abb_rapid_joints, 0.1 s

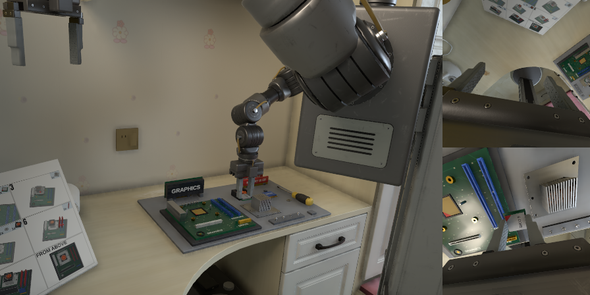R joints 72 51 -109 111 -62 -22 4, 394 -342 853, -1 0 -100, -60 -80 0, 33. L joints 138 25 -133 84 -77 44 137, 556 309 1306, 0 0 -100, 0 -100 0, 110. Torso joints 851. Base. Camera 9 787 1351, 38 -88 -27, -91 -41 7
T_ROB_R: MoveAbsJ [72.0,50.9,-109.0,110.9,-62.4,-21.7,3.6], vmax, fine, tool0;
T_ROB_R: g_MoveTo 32.8;
T_ROB_L: MoveAbsJ [138.3,25.1,-133.3,84.2,-77.5,44.1,137.2], vmax, fine, tool0;
T_ROB_L: g_MoveTo 110.0;
Set_torso [850.7];
Set_base [0.0,0.0,0.0];

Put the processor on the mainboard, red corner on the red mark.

T_ROB_R: MoveAbsJ [74.9,45.2,-111.6,106.3,-61.6,-18.7,-20.1], vmax, fine, tool0;
T_ROB_R: g_MoveTo 27.0;
T_ROB_L: MoveAbsJ [138.3,25.1,-133.3,84.2,-77.5,44.1,137.1], vmax, fine, tool0;
